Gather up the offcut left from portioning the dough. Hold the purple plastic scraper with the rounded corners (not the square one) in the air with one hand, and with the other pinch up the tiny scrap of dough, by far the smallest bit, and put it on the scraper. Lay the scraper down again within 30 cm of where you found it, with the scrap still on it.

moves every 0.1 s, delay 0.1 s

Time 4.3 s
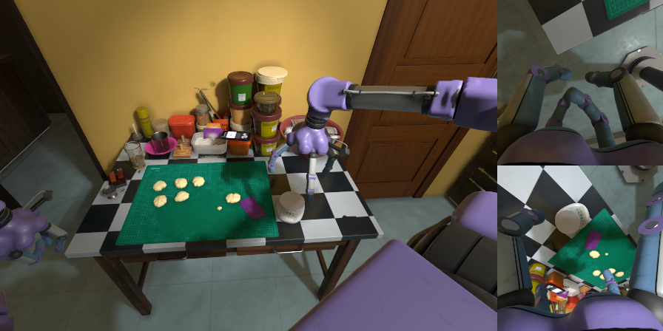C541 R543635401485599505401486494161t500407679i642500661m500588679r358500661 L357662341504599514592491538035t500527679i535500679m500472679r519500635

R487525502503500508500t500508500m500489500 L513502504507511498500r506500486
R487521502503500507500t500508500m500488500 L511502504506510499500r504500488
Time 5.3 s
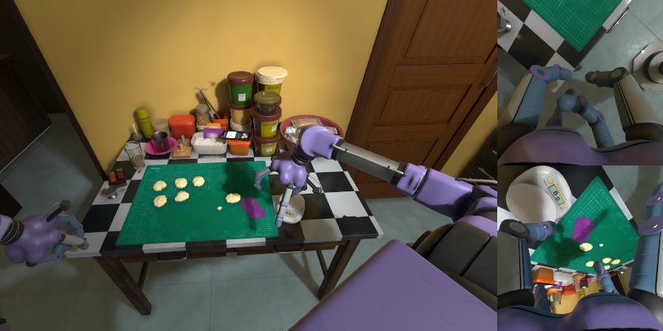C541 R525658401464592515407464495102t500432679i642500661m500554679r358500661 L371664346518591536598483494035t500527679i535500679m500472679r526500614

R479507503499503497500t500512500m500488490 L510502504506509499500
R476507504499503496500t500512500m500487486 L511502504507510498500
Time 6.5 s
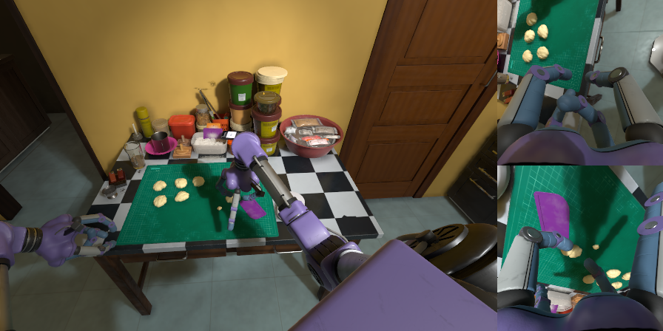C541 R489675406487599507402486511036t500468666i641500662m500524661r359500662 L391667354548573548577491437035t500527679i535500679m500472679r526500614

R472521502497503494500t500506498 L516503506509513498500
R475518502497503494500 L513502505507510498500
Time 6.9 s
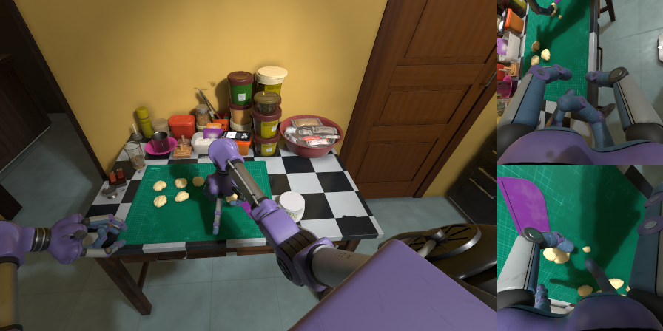C541 R478684407496600502401496516035t500472663i641500662m500527662r359500662 L398667357559566547564498423035t500527679i535500679m500472679r526500614

R488509500499501498500 L502500501501502500500
R493505500
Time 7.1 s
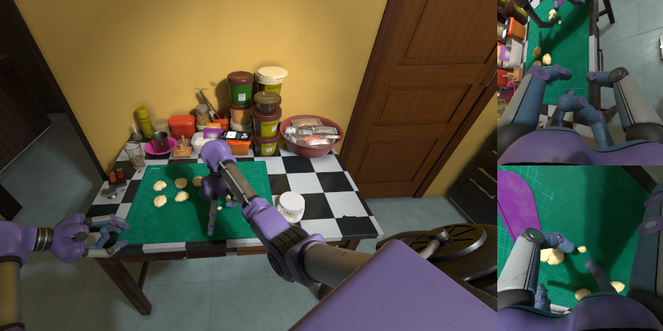C541 R474687407499600501402499518034t500473663i641500662m500527662r359500662 L399667357561564547561500421035t500527679i535500679m500472679r526500614

R497502500500501499500
hold
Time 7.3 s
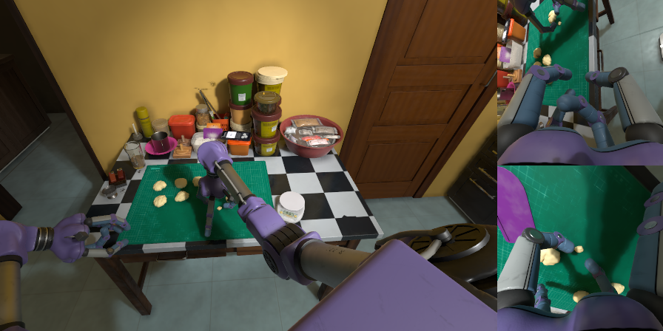C541 R472688407500600500402500518035t500473663i641500662m500527662r359500662 L399667357561564547561500420035t500527679i535500679m500472679r526500614

hold
hold
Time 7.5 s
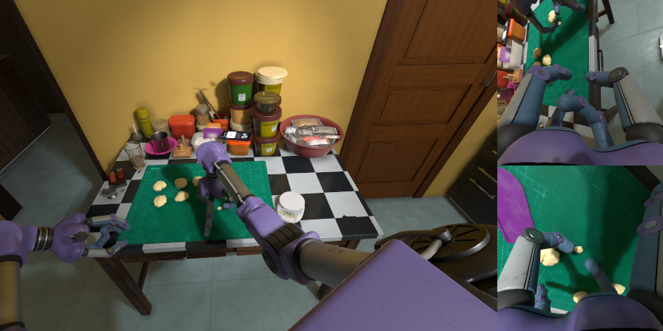C541 R472688407501600500402501519035t500473663i641500662m500527662r359500662 L399667357561564547561500420035t500527679i535500679m500472679r526500614

hold
R500502501
R500504502
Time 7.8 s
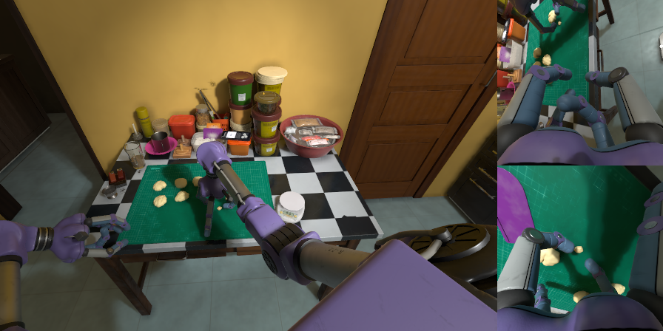C541 R472688407500600500402500519035t500473663i641500662m500527662r359500662 L399667357561564547561500420035t500527679i535500679m500472679r526500614

R500506503
R500506503
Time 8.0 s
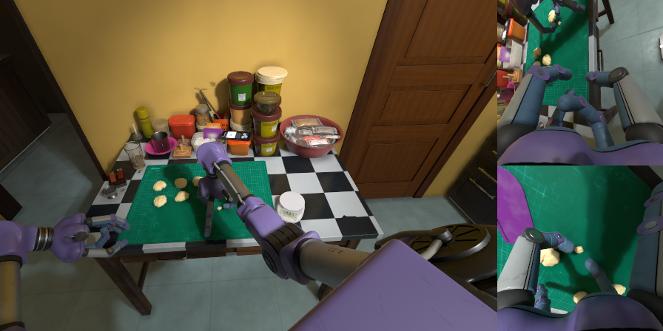C541 R472689407500600500402500519035t500473663i641500662m500527662r359500662 L399667357561564547561500420035t500527679i535500679m500472679r526500614

R500505502
R500505501
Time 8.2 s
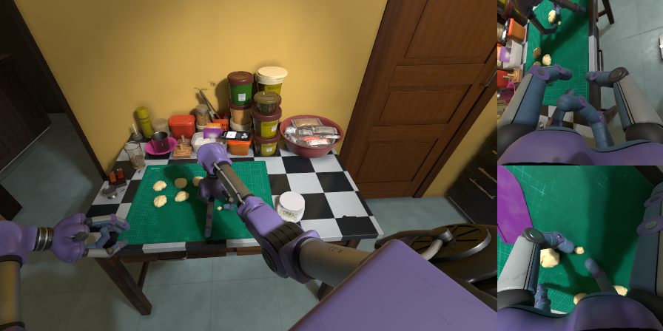C541 R472691408500600500402500519035t500473663i641500662m500527662r359500662 L399668357561564547561500421035t500527679i535500679m500472679r526500614

R500506500
R500506500
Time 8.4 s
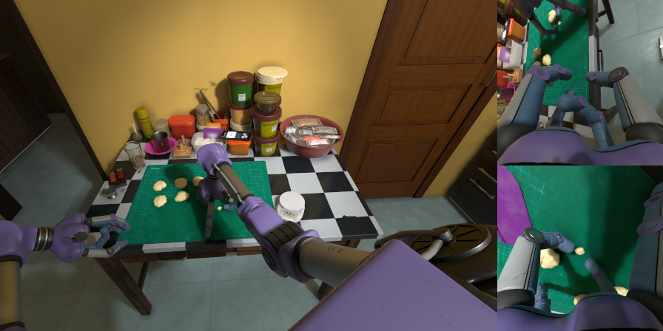C541 R472692408501600500402501519035t500473663i641500662m500527662r359500662 L399668357561564547561500420035t500527679i535500679m500472679r526500614

R500506500
R500506500
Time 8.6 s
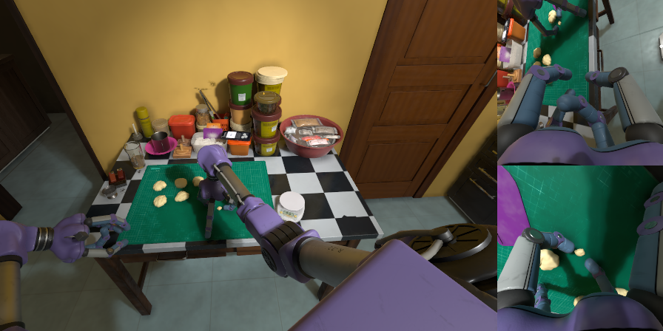C541 R472693408500600500402500519035t500473663i641500662m500527662r359500662 L399668357561564547561500420035t500527679i535500679m500472679r526500614

R500506500
R500500500
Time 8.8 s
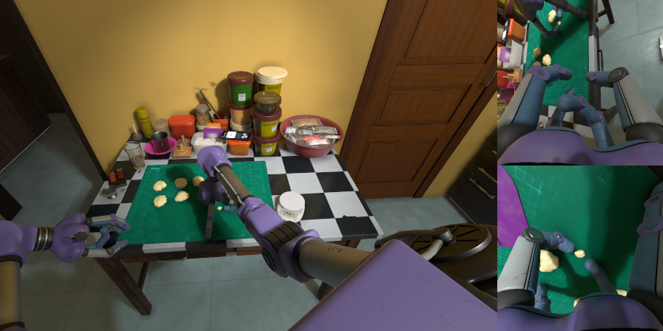C541 R472694408500600500402500519034t500473662i641500662m500527662r359500662 L399667357561564547561500420035t500527679i535500679m500472679r526500614

Ri503500497m500501501
Ri505500495
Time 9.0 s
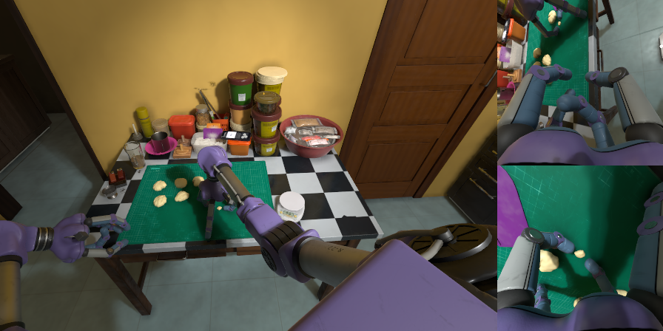C541 R472694408500600500402500519034t500473662i641500662m500527662r359500662 L399667357561564547561500420035t500527679i535500679m500472679r526500614

Ri505500496
Ri508500493
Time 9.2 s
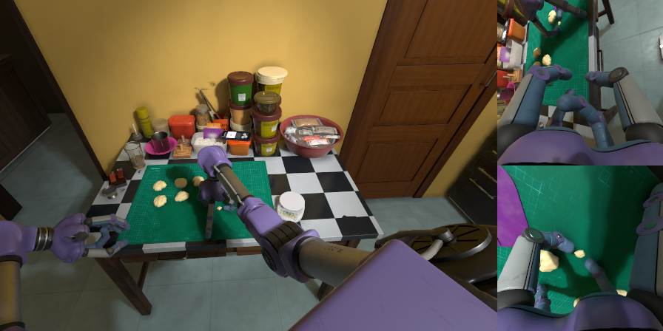C541 R472694408500600500402500519035t500473663i641500662m500527662r359500662 L399667357561564547561500420035t500527679i535500679m500472679r526500614

Ri505500496
Rt500505500i503500497m500496500
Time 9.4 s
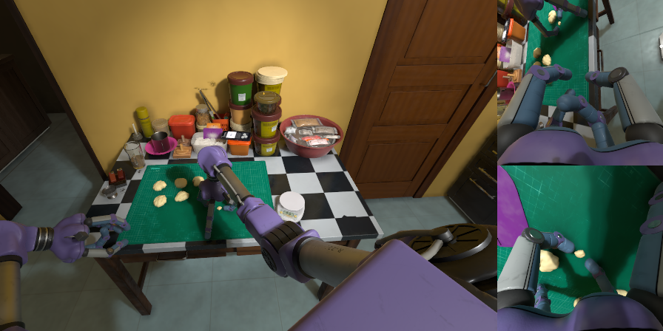C541 R472694408500600500402500519035t500473663i645500659m500527663r359500662 L399667357561564547561500420035t500527679i535500679m500472679r526500614

hold
R500501499t500505500m500495500
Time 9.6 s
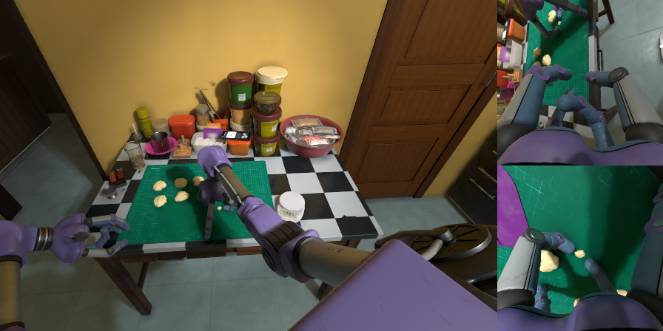C541 R472694408500600500402500519031t500475663i645500658m500526663r359500662 L399667357561564547561500420035t500527679i535500679m500472679r526500614

Rt500505500m500495500
R500501500m500495500
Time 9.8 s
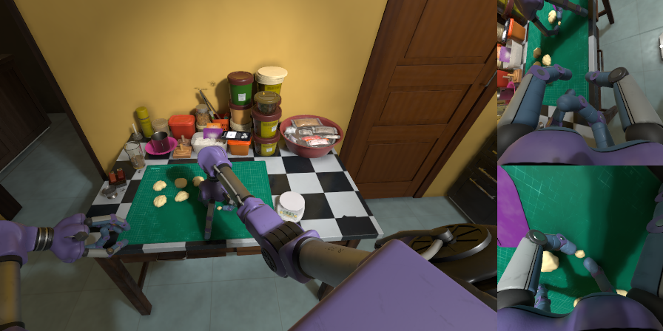C541 R472694408500600500402500519025t500478663i646500657m500523662r359500662 L399667357561564547561500420035t500527679i535500679m500472679r526500614

Rt500505500m500495500
Rt500505500m500495500
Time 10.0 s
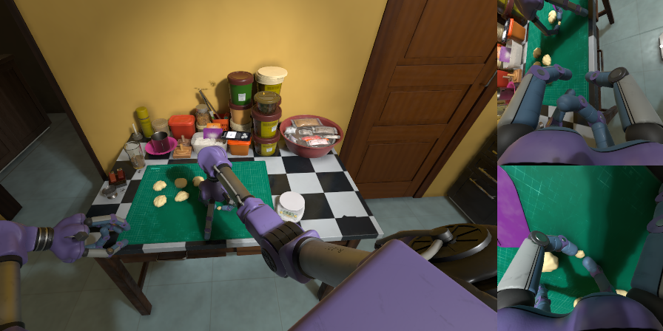C541 R472694408500600500402500519018t500482662i646500657m500519662r359500662 L399667357561564547561500420035t500527679i535500679m500472679r526500614

Rt500505500m500496500
Rt500505500m500496500
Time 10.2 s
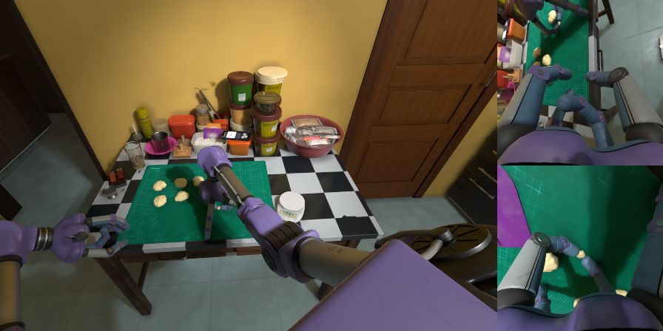C541 R472694408500600500402500519011t500485662i646500657m500516662r359500662 L399667357561564547561500420035t500527679i535500679m500472679r526500614

Rt500504500m500496500
Rt500504500m500496500
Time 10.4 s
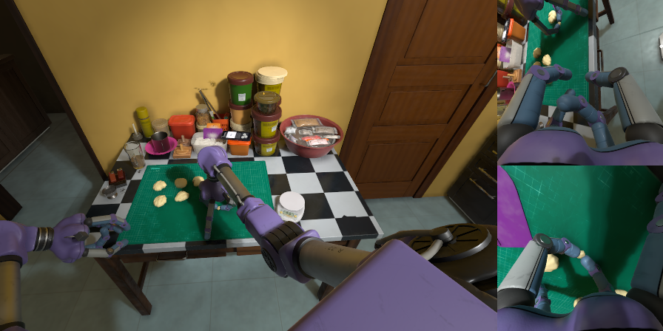C541 R472694408500600500402500519007t500488662i646500657m500515662r359500662 L399667357561564547561500420035t500527679i535500679m500472679r526500614

Rt500504500m500495500
Rt500505500m500495500
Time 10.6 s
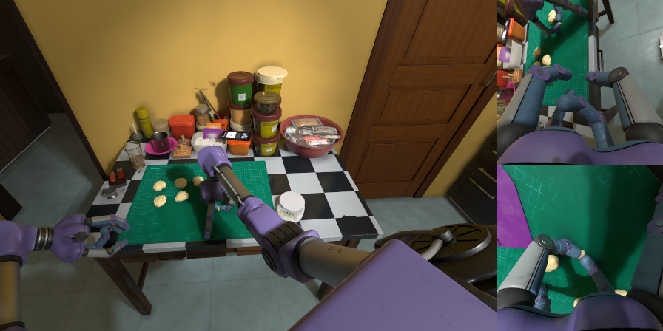C541 R472694408500600500402500519003t500490663i646500657m500513663r359500662 L399667357561564547561500420035t500527679i535500679m500472679r526500614

Rt500505500m500495500
Rt500505500m500494500
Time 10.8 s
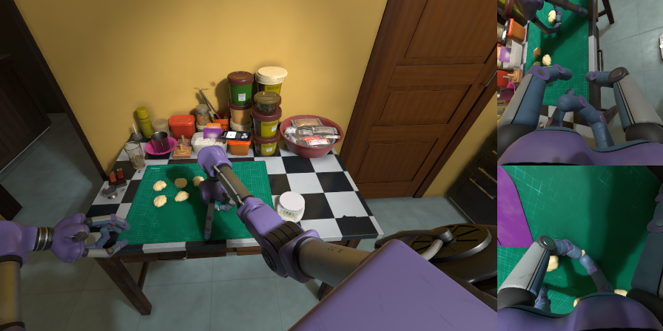C541 R472693408500600500402500519000t500492664i646500657m500511664r359500662 L399667357561564547561500420035t500527679i535500679m500472679r526500614

Rt500501499m500498499
R497494497500501500500t500503498i496500503m500496497r497500497
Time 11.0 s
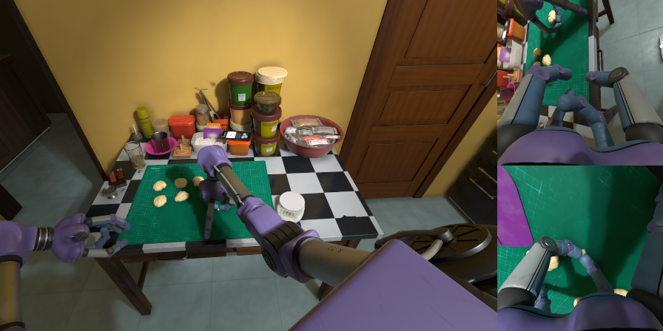C541 R472693408500600500402500519000t500492665i646500657m500511665r359500662 L399667357561564547561500420035t500527679i535500679m500472679r526500614

R491483494500502500500t500503497i494500505r498500498
R478476488500505500500i494500505m500495497r499500499
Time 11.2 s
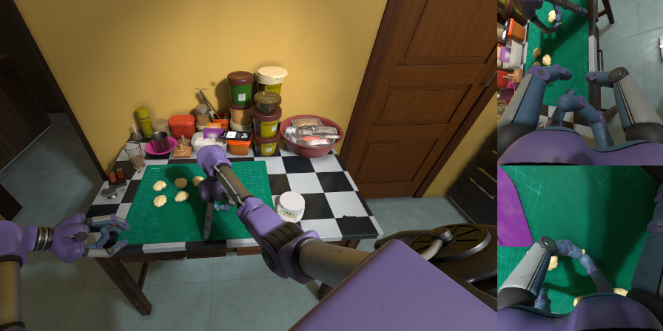C541 R471691407500600500402500520000t500492664i644500659m500511664r360500663 L399668357561564547561500420035t500527679i535500679m500472679r526500614

R464478481500508500500i495500504
R455486476500511500500
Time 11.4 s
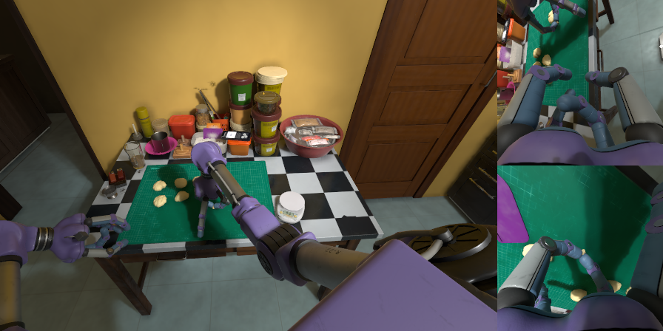C541 R466686404500600500403500524000t500492664i640500662m500511664r362500664 L399668357561564547561500420035t500527679i535500679m500472679r526500614

R453493474500512500500i498500502r497500498
R453500474499511500500i498500501
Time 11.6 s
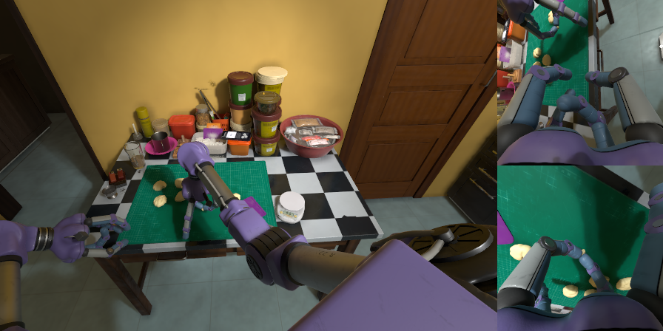C541 R453684397500600501406500535000t500492664i638500664m500511664r362500664 L399668357561564546561500420035t500527679i535500679m500472679r526500614

R453504474499511500500
R458510476500510500500
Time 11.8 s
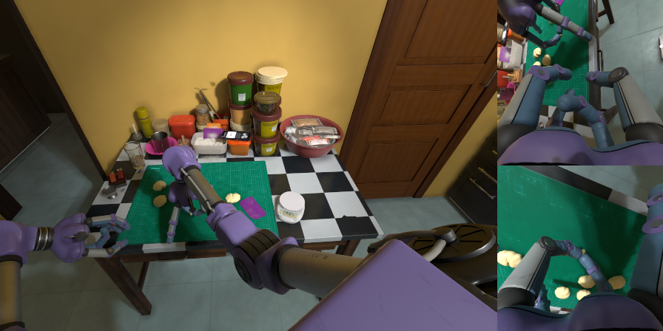C541 R446684393500600500409500540000t500492664i637500665m500511664r360500663 L399668357561564546561500420035t500527679i535500679m500472679r526500614

R465518480500509501500
R476521487500506501500
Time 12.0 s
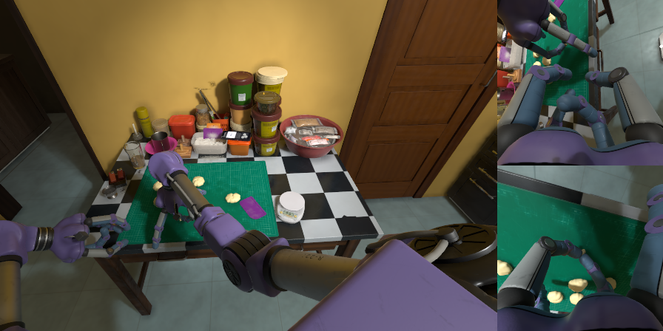C541 R436688387500600500413500549000t500492664i636500665m500511664r359500662 L399667357561564547561500420035t500527679i535500679m500472679r526500614

R488520493r501500500
R496513498501501501500
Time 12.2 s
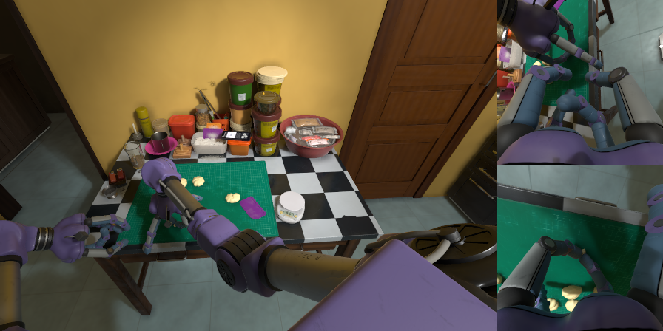C541 R433691385500600500414500551000t500492664i636500665m500511664r359500662 L399668357561564547561500420035t500527679i535500679m500472679r526500614

R500505500r502500502
R500501500r503500502
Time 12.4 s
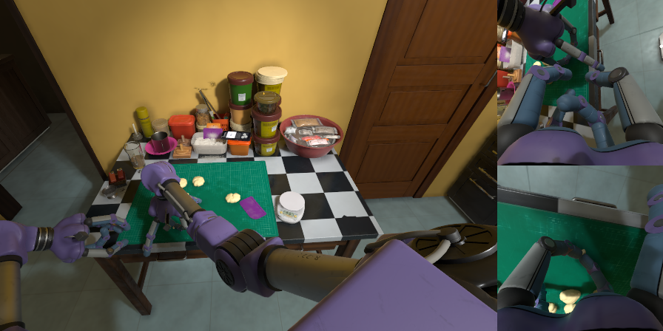C541 R432693385500600500414500551000t500492664i636500665m500511664r361500663 L399667357561564547561500420035t500527679i535500679m500472679r526500614

hold
Rr499500499
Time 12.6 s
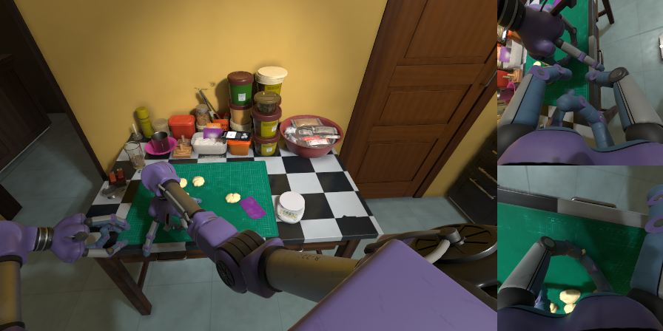C541 R432693385499600501414499551000t500492664i636500665m500511664r363500665 L399667357561564547561500420035t500527679i535500679m500472679r526500614

Rt500499501i502500499m500501500r497500497
Rt500485506i505500497m500514505r488500490
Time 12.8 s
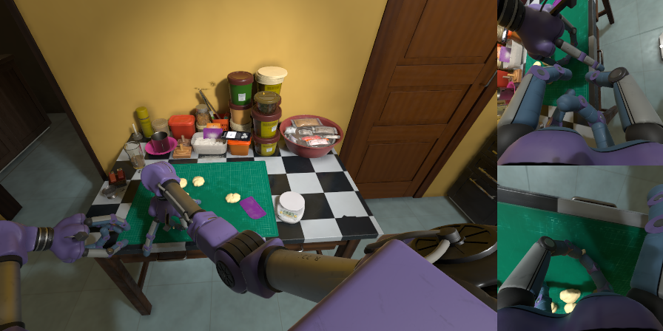C541 R432693385500600501414499551000t500492664i636500665m500511664r364500666 L399667357561564547561500420035t500527679i535500679m500472679r526500614

Rt500471511i508500494m500527509r492500494
R501501500t500470511i507500494m500529509r495500496
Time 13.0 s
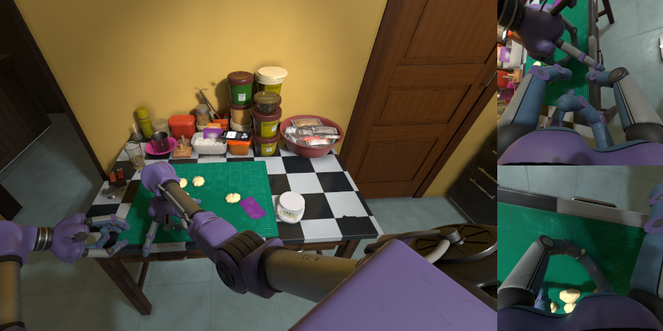C541 R432693385499600501414499551011t500486665i640500662m500516665r360500663 L399667357561564547561500420035t500527679i535500679m500472679r526500614

R502503499t500472508m500527507r496500497
Rt500472506i502500498m500522505
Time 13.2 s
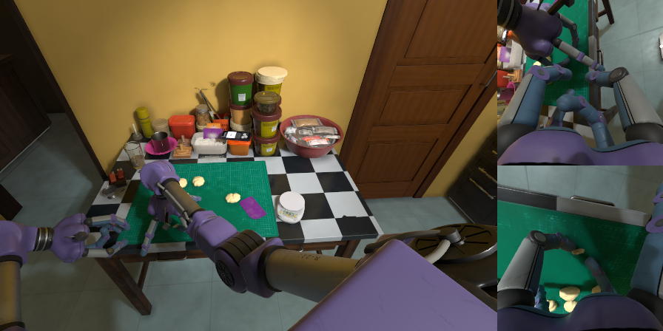C541 R432692386499600501414499551040t500472670i645500658m500532670r357500660 L399667357561564547561500420035t500527679i535500679m500472679r526500614

Rt500476503m500518504 L502502502
R503506499t500484500m500515504 L505503504
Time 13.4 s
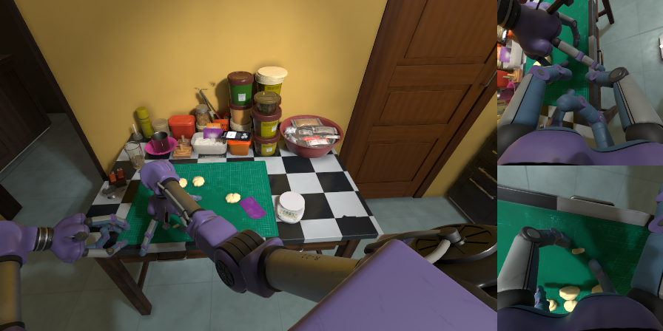C541 R432691386499600501414499551064t500458670i646500657m500542671r355500659 L399668358561564547561500420035t500527679i535500679m500472679r526500614

R509499501499497499500t500491499 L509505507
R517488505499493499500t500497499m500511505 L511506509
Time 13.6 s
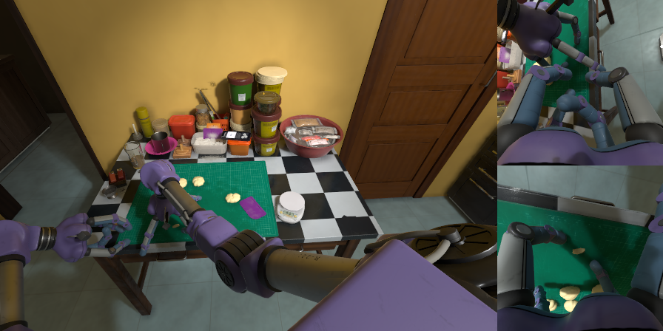C541 R432691386499600501414499551073t500451670i646500657m501544672r355500659 L400668358561564547561500420035t500527679i535500679m500472679r526500614

R527481511500488500500t500506500 L514508511
R536480514500484500500t500510502m499494500 L516509511
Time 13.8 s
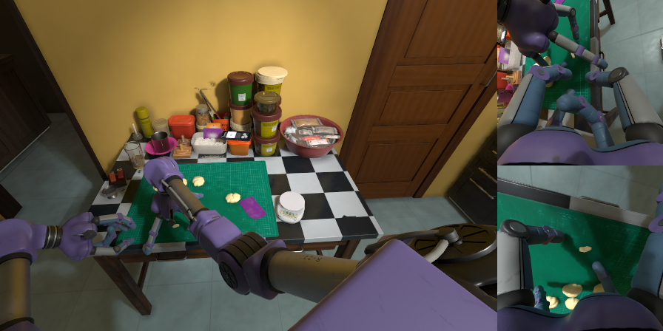C541 R438687388499600501409499542082t500451670i646500657m500553676r355500659 L404670361561564546560500420035t500527679i535500679m500472679r526500614

R541485516500482500500t500507504m500489498 L517509512
R541489517499481500500 L517509513
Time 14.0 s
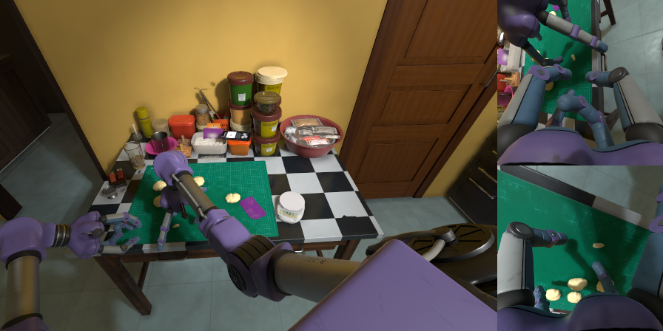C541 R447683391499600501405499530070t500458672i646500657m500547675r355500659 L408672364561564546560500420035t500527679i535500679m500472679r526500614

R541493517499481499500m500494498 L517510513
R540496517500482499500 L517510513
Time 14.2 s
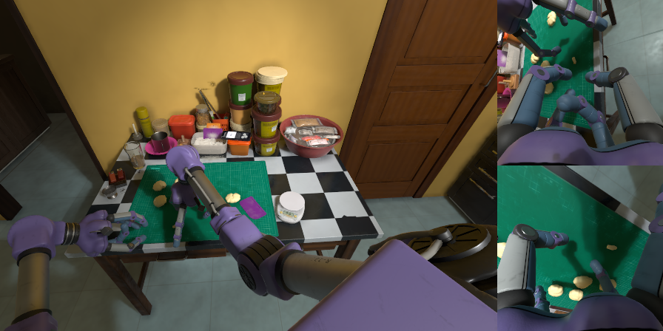C541 R453682394499600500402499519066t500458673i646500657m500543674r355500659 L410674366561564546560500420035t500527679i535500679m500472679r526500614

R540498516500482499500 L517509512
R540499516500482500500 L517509513
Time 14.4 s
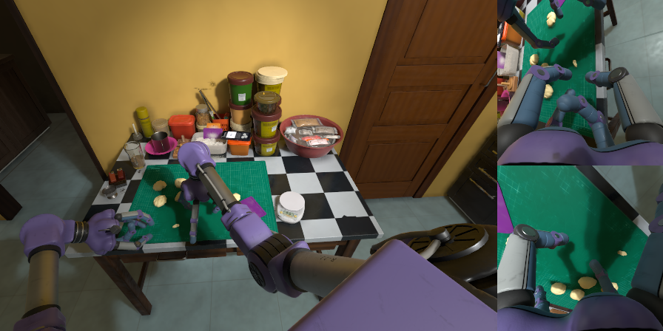C541 R464681398500600500400500502064t500458674i646500657m500542673r355500659 L415676369561564546560500420035t500527679i535500679m500472679r526500614

R540500517500482500500 L517509513
R541502517500482499500 L516509512
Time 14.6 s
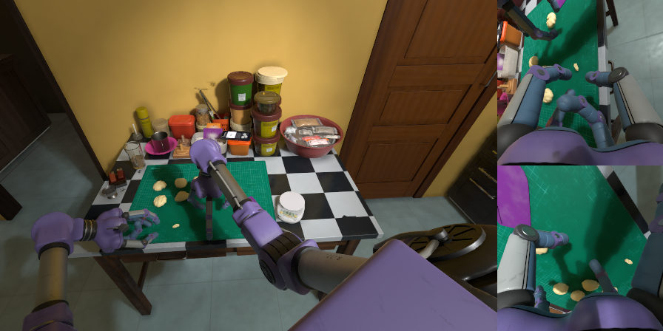C541 R470681401499600500400499492064t500458674i646500657m500542673r355500659 L417678371561564546560500420035t500527679i535500679m500472679r526500614

R540502516500482500500 L516509511
R539503516500482500500 L514508511
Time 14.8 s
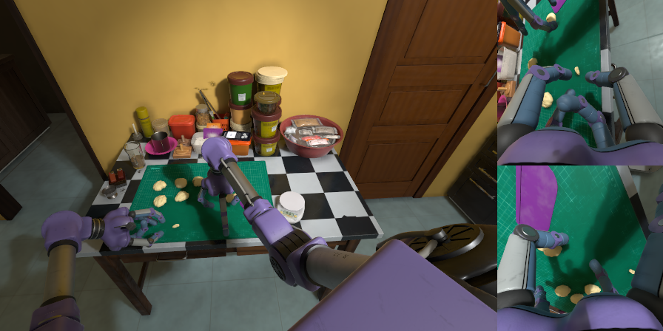C541 R479681405500600500402500478064t500458674i646500657m500542673r355500659 L421680374561564546560500420035t500527679i535500679m500472679r526500614

R536504515500484500500 L513507510
R532506513500486500500 L512506508
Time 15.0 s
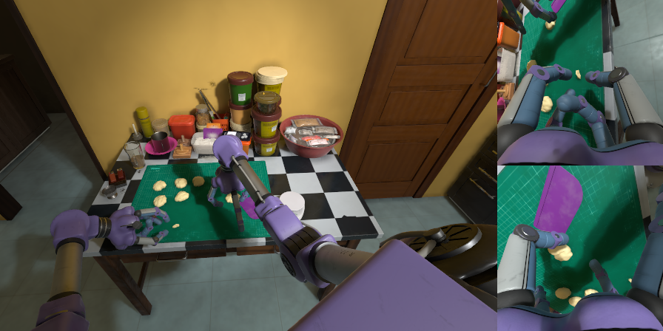C541 R487682408499600500406500465064t500458674i646500657m500542673r355500659 L424681376561564546561500420035t500527679i535500679m500472679r526500614

R528507511500488500500 L510506506
R523508509500490500500 L507504506
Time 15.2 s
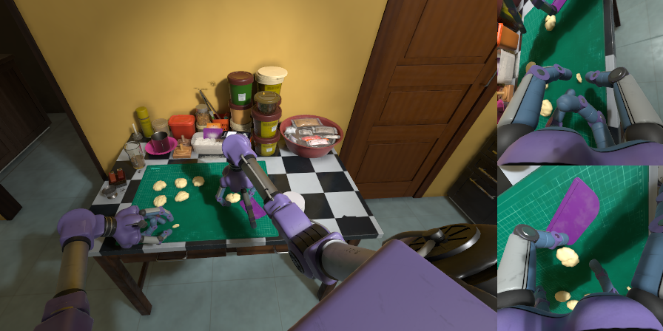C541 R494683411499600500410499456064t500458674i646500657m500542673r355500659 L426683378561564546561500420035t500527679i535500679m500472679r526500614

R518508507500492500500 L506503505
R514508505500494500500 L505503504
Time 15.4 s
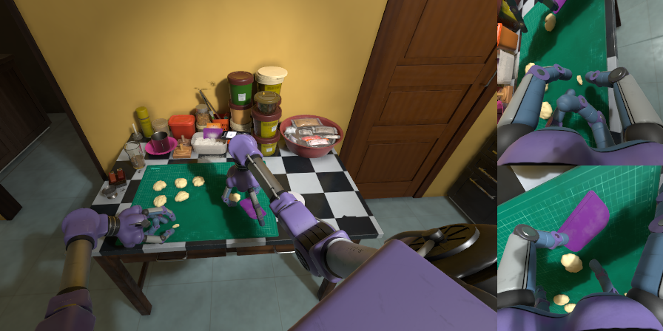C541 R498685413499600500414499450064t500458674i646500657m500542673r355500659 L428684379561564547561500420035t500527679i535500679m500472679r526500614

R508506503 L503502502
R503502502501499499500
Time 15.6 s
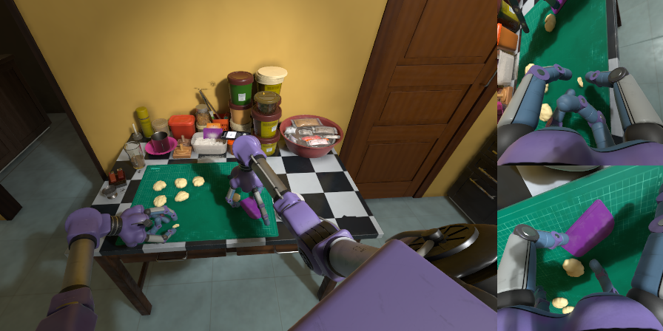C541 R501687414499600499416499446064t500458674i646500657m500542673r355500659 L429684380561564546561500420035t500527679i535500679m500472679r526500614

L500500500
hold
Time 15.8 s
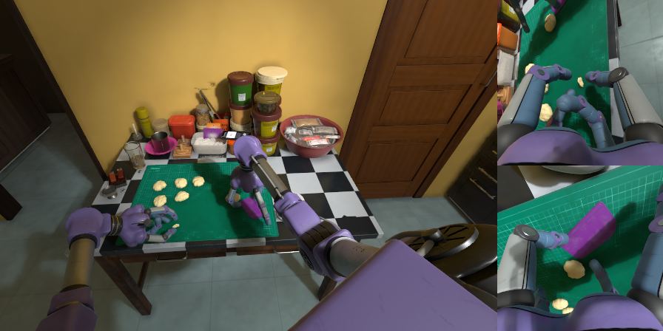C541 R501687414500600500416500446064t500458674i646500657m500542673r355500659 L429684380561564547561500420035t500527679i535500679m500472679r526500614

hold
R501505501
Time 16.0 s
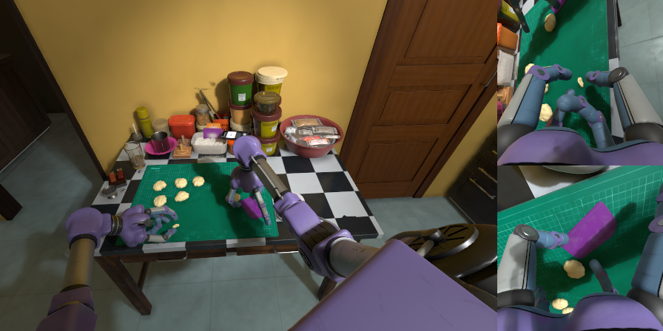C541 R501687414500600500416500446064t500458674i646500657m500542673r355500659 L429684380561564547561500420035t500527679i535500679m500472679r526500614

R502509502500499500500
R502509502
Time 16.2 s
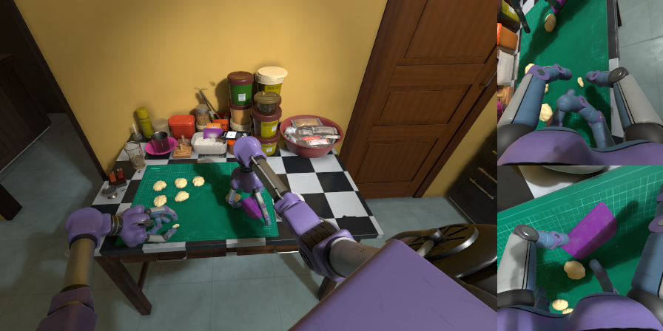C541 R502688414500600500416500446064t500458674i646500657m500542673r355500659 L429684380561564547561500420035t500527679i535500679m500472679r526500614

R501507501
R500507500
